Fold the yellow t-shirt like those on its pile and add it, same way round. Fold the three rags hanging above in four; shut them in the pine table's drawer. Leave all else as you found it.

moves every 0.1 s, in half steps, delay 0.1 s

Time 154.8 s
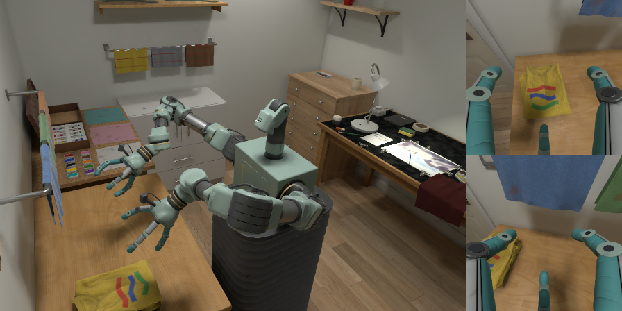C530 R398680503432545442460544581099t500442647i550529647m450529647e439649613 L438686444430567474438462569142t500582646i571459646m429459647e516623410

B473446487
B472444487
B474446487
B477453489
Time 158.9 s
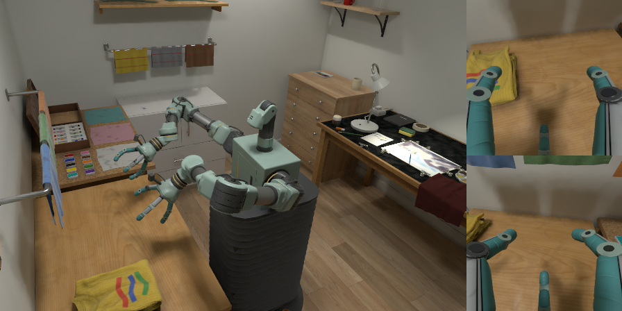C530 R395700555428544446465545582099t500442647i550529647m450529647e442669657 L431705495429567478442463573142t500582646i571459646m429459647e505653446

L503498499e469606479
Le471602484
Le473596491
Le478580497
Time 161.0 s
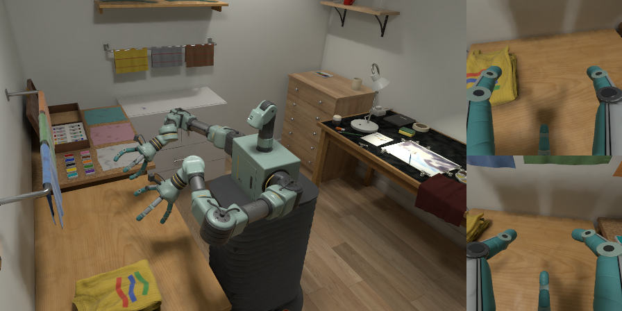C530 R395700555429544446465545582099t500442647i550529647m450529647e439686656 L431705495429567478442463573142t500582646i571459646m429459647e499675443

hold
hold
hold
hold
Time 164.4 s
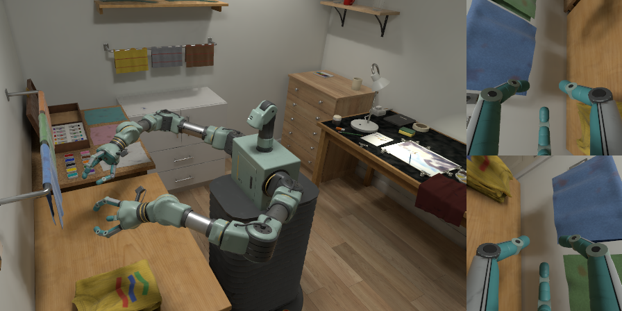C530 R377681511463534414422438508055t500464647i531517646m470518647e426674625 L406681454409535522540562568055t500536646i531482646m470483647e528670425

hold
hold
hold
hold
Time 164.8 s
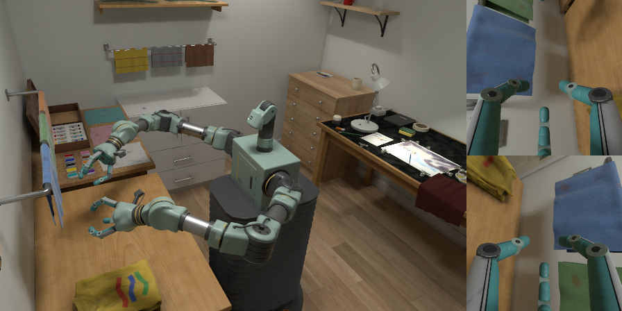C530 R376680510465535413425434504055t500464647i531517646m470518647e426674624 L405680452409535524542565563055t500536646i531482646m470483647e527671425

L501496503
hold
hold
R503500503
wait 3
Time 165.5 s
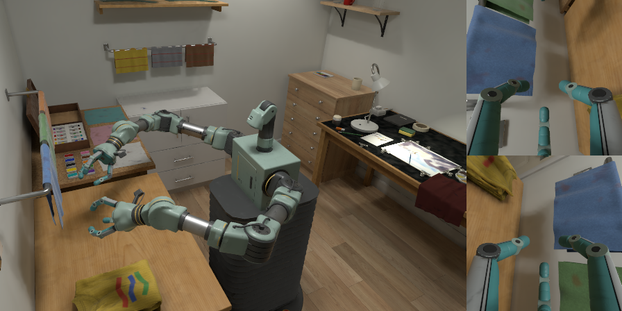C530 R376680510465535413425434504055t500464647i531517646m470518647e426674624 L405680452409535524542565563055t500536646i531482646m470483647e527671425

hold
R502498501498502493500 L502498501507498498500
R501498498494504485500 L502498501514496496500
R499498497490508473500 L497498501526492492500
R497498495487512464500 L496496501535490488500
R497498495484514459500 L494496500542486487500
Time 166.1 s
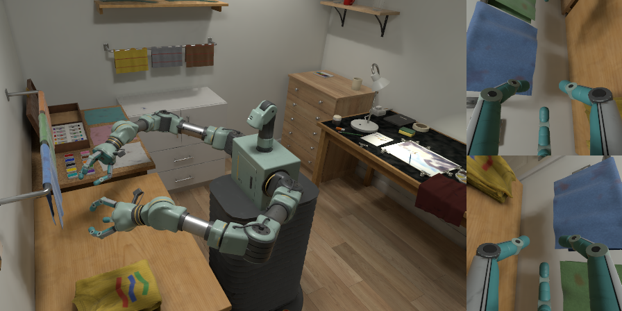C530 R376681509466535413419442508055t500464647i531517646m470518647e426674623 L404680452410535525542559569055t500536646i531482646m470483647e526671425

R496498494483514456500 L494496500546486488500
R496498494481514456500 L496496499546486488500
R496498494481514456500 L496498499548486488500
R497498495481514456500 L494496498546486488500
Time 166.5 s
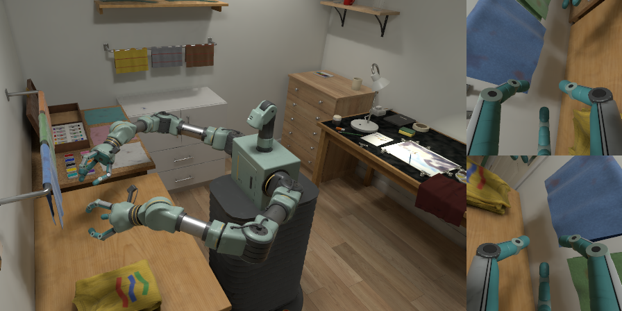C530 R374681508468535412409463519055t500464647i531517646m470518647e425676622 L403680452410535527539537584055t500536646i531482646m470483647e525672425

R497498495483514455500 L494498500546486488500
R497498495483514455500 L494496500546486488500
R497498495483514455500 L496496501546486488500
R496498494483514456500 L494496498546486488500
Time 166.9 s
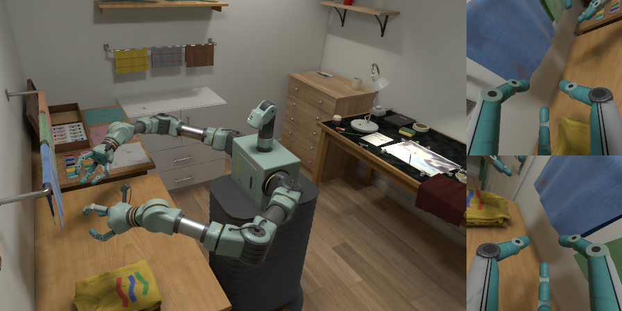C530 R374681507470534411405489528055t500464647i531517646m470518647e425677620 L402680451410534529534511593055t500536646i531482646m470483647e524674426

R496498494483514456500 L496498501546486488500
R497498495481514456500 L494498500546486488500
R497498495481514456500 L494496500546486488500
R497498497481514454500 L494496500546486488500
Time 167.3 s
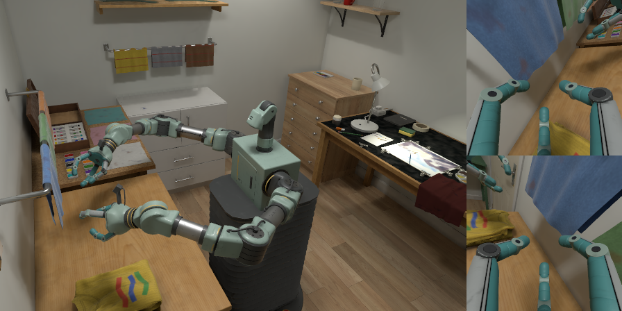C530 R373681506471533410408515535055t500464647i531517646m470518647e424679619 L401680451411533530527485595055t500536646i531482646m470483647e522675426

R496500494483514455500 L496496501547486486500
R496500494483514455500e498504487 L496496499547486486500
R497498495483514456500 L494496498546486488500
R497498495483514456500 L494496498546486488500
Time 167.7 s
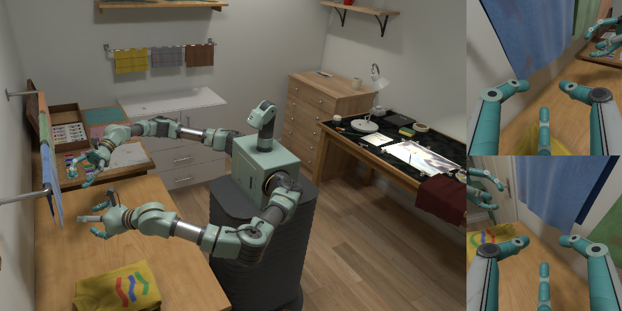C530 R372681505472532409418541539055t500464647i531517646m470518647e424679618 L399680451411532532518459590055t500536646i531482646m470483647e521675426

R497498495483514456500 L494498498546486488500
R497500495483514455500 L496498501546486488500
R497498495483514455500 L496498501546486488500
R497498495483514455500 L496496501546486488500
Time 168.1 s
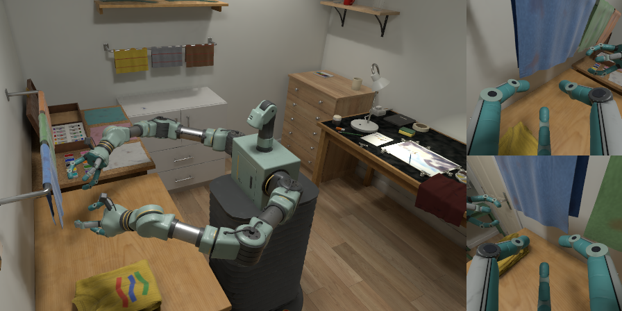C530 R371681504473530408436566540055t500464647i531517646m470518647e424680617 L398680450410529533506435575055t500536646i531482646m470483647e520676427

R497498495483514456500 L494496500546486488500
R497498495485514463500 L496496501539488490500
R499498497487510470500 L496496501530490491500
L500498500519494494500
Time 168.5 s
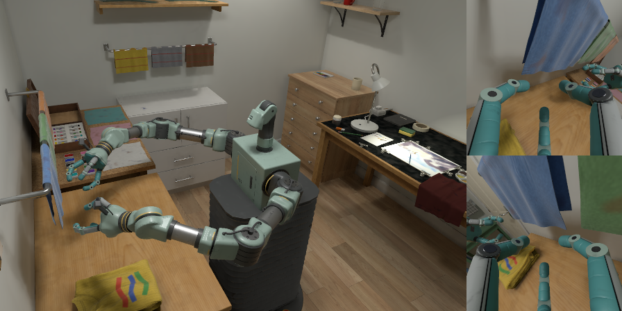C530 R370681503472528408455581538055t500464647i531517646m470518647e423681616 L397679450410528533497419559055t500536646i531482646m470483647e520677427

R502498501495504490500
hold
hold
hold
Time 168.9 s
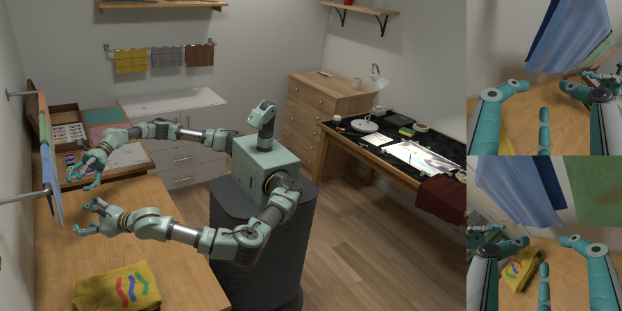C530 R369681503472527408459584537055t500464647i531517646m470518647e423681616 L396680450410528533495417555055t500536646i531482646m470483647e519677427

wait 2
L503496503
R500496500 L499496502
R495496496 L494496498
R486496491 L485496495
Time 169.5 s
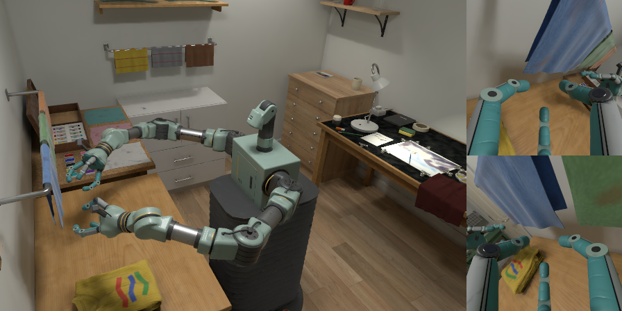C530 R369681503472527408459584537055t500464647i531517646m470518647e423681616 L396679450410528533495417556055t500536646i531482646m470483647e519677427

R477498486 L474498489
R470498482 L466498487
R467498479 L463496486
R468498477502500501500 L463496486501498503500
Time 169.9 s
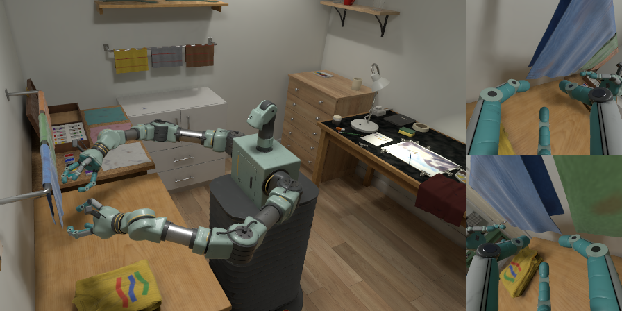C530 R364682500472527408459583537055t500464647i531517646m470518647e423682610 L391680447410528533495417555055t500536646i531482646m470483647e514678430

R470496475 L461496489
R475496473 L463496496
R485494468 L467496506
R497494465 L470494520
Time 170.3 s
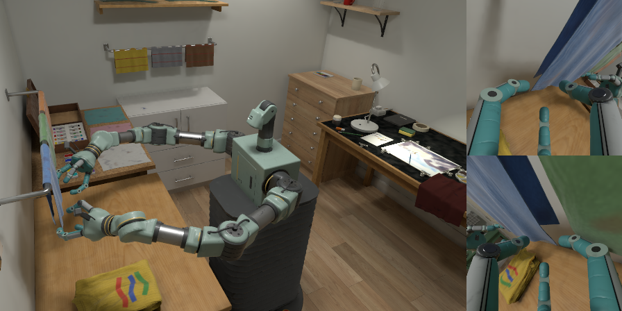C530 R360681496473528408459583537055t500464647i531517646m470518647e423682601 L385679446409527533495416555055t500536646i531482646m470483647e507679435

R508494463 L474494529
R516496465 L481494534
R516496470 L486494531
R513496479 L492496523
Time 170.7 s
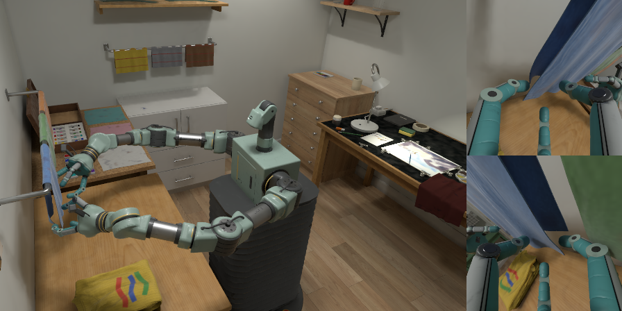C530 R361681490472528408459583537055t500464647i531517646m470518647e423681596 L381679450409527533495417555055t500536646i531482646m470483647e503678438

R510496489
L501498509
hold
hold
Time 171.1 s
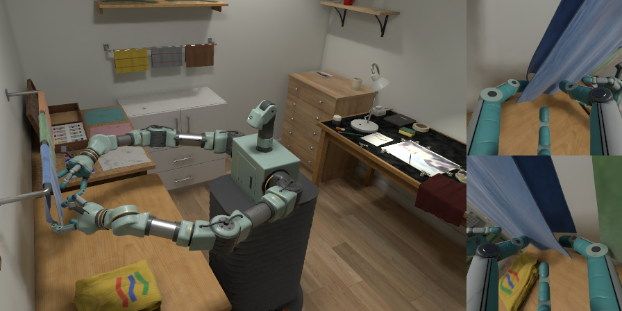C530 R361681489472528408459583537055t500464647i531517646m470518647e423681595 L380679452409527533495416555055t500536646i531482646m470483647e503678439

hold
hold
hold
hold
R505496504
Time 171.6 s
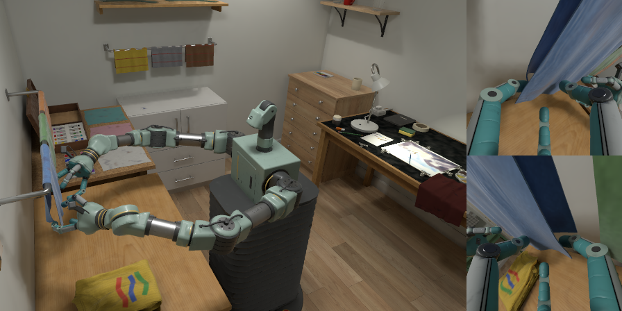C530 R361681489472528408459583537055t500464647i531517646m470518647e423681595 L380679452409527533495417555055t500536646i531482646m470483647e503678439

hold
hold
hold
R511496504 L511498506
R518496508 L518498508
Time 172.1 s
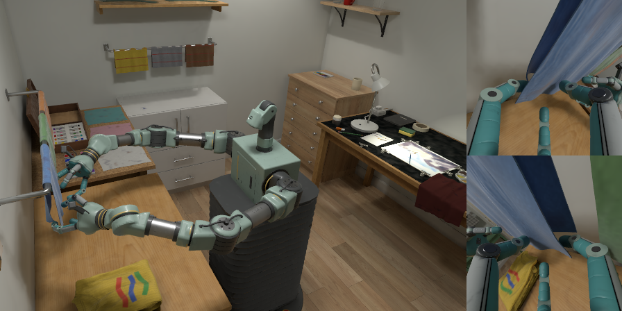C530 R361681489472528408459583537055t500464647i531517646m470518647e423681596 L380679452409527533495416555055t500536646i531482646m470483647e503678438

R523496512 L524498510
R525496513 L528498511
R525496513500498500500 L528500509
R525496513 L527500509
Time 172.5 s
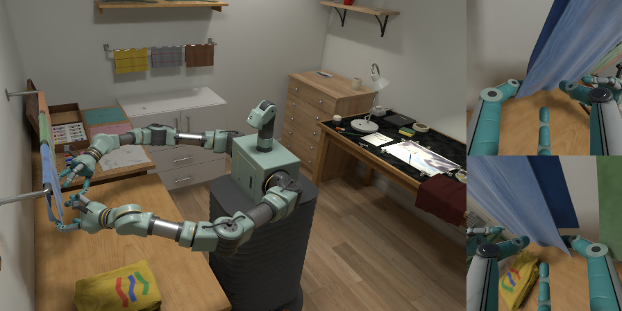C530 R364681490472528408459583537055t500464647i531517646m470518647e423680600 L383679453409527533495417555055t500536646i531482646m470483647e507677435

R526496511 L527500509
R523496512 L524500510
R518496508 L520500509
hold
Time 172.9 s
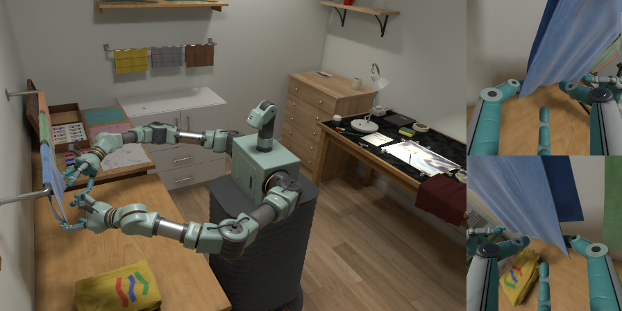C530 R368681492473528408458583537055t500464647i531517646m470518647e423680604 L386680454409527533495416555055t500536646i531482646m470483647e510677433

hold
hold
hold
hold
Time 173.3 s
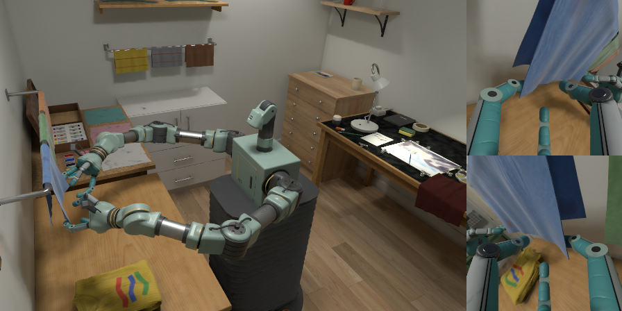C530 R368681492473528408458583537055t500464647i531517646m470518647e423680604 L387680454409527533495417555055t500536646i531482646m470483647e511677432

hold
R501496504t500505500i496498500m505497500 L503496499t500496500i496502500m504502500
R499496504 L501494496
R496496505t500505500i496498500 L499494496t500496500i496502500m504502500
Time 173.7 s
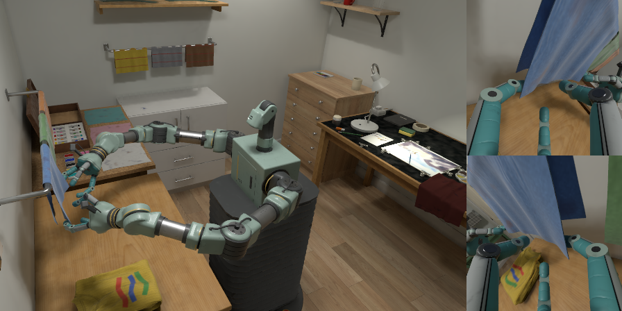C530 R368680492473528408458583537050t500467647i529517646m472516647e423680604 L387680454409527533495417555051t500534646i529483646m471483647e511677433

R496496505t500505500i496498500m505497500 L499494496t500496500i496502500m504502500
R496498505t500505500i496498500m505497500 L499494496t500496500i496502500m504502500
R496498505t500505500i496498500 L501494496t500496500i496502500m504503500
R496498505t500505500i496498500m505497500 L501496496t500496500i496503500m504503500
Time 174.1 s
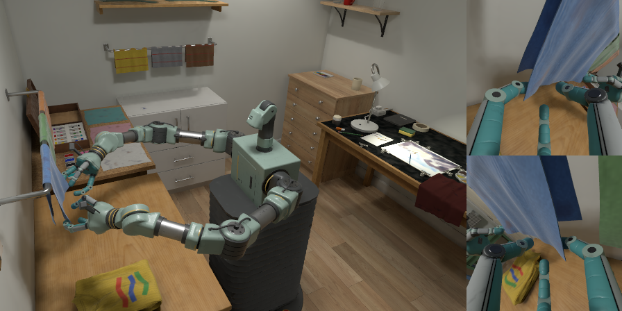C530 R367680493473528408458583537038t500473646i524514646m478513647e423680604 L387679453409527533495417555041t500529646i524485646m476486647e510677433

R496496505t500505500i496498500m505497500 L502496494t500496500m504503500
R496496505t500505500i496498500m505497500 L500496494t500496500i496503500m505502500
R496496505t500505500i496498500m505497500 L500494494t500496500i496502500m505502500
R496496505t500505500i496498500m505497500 L499494496t500496500i496502500m505502500
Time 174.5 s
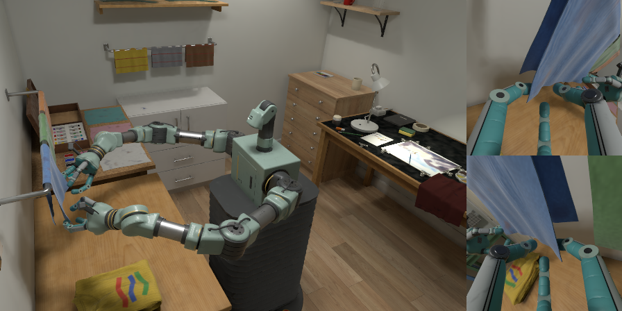C530 R366680493473528408458583537026t500480646i520512646m483510647e423680604 L386679452409527533495416555030t500524646i520488646m481489647e509677433

R496496505t500505500i496498500m505497500 L500494494t500496500i496502500m504503500
R494496504t500505500i496498500m505497500 Lt500496500i496502500m504503500
R494496504t500505500i496497500m505497499 L502496494t500496500i496502500m505503500
R496496505t500505500i496497500m505497499 L502496494t500496500i496502500m505503500
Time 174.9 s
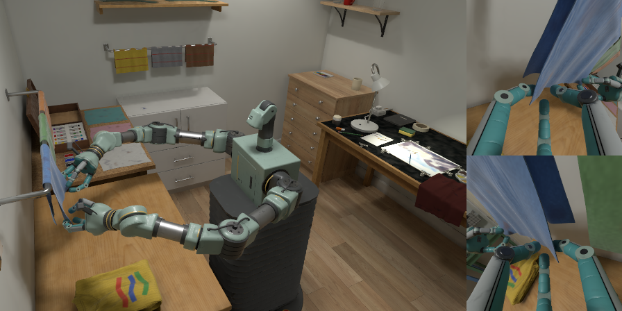C530 R364680494473528408458583537014t500486647i515509646m489507647e423681603 L386679451409527533495416555019t500518646i516491646m486492647e509678434

R496496505t500505500i496497500m505497500 L500496494t500496500i496503500m505503499
R496496505t500505500i496498500 L500494494t500496500i496503500m505503499
R496496505t500505500i496498500m504497500 Lt500496500i496503500m505503500
Rt500505500i496498500m505497500 L501496498t500496500i496502500
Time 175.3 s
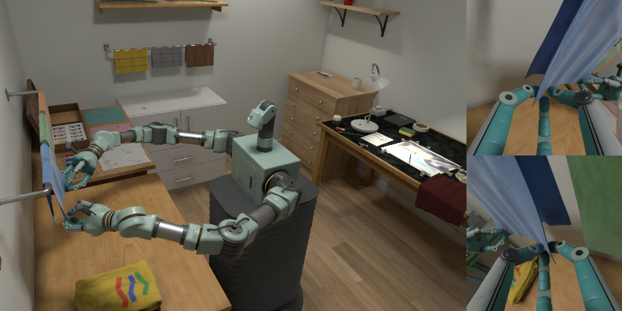C530 R363680495473528408459583537002t500492647i511506647m494504647e423681603 L385678449409527533495417555006t500513646i511494647m492496646e508678434

Rt500506500i495497500m506496499 L503496499t500496500i495502500m504502500
Rt500506499i494497499 Lt500496501i495502500m505503500
Rt500506499i493496499 Lt500496500i494503499m506503499
R504498501t500508496i491495495m510494494 Lt500495500i493504499m507503499
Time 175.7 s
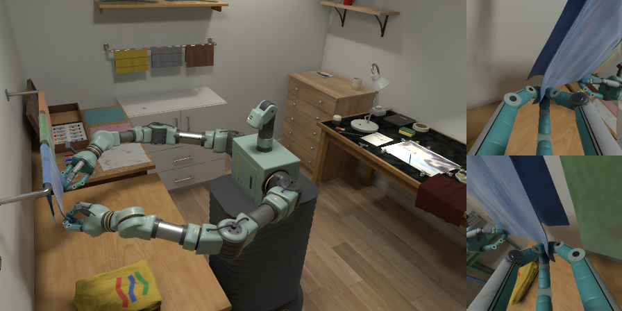C530 R363680495473528408458583537000t500494649i510506649m494504649e423681602 L385678449409527533495417555002t500510647i509495648m494497648e508678434

Rt500519489i479487485m523487484 Lt500493499i496502498m504502498
Rt500528482i469482474m533481472 Lt500492499
Rt500530479i466480470m536479467 Lt500492495i487507493m513507493
Rt500529479 Lt500483489i475515483m524514483
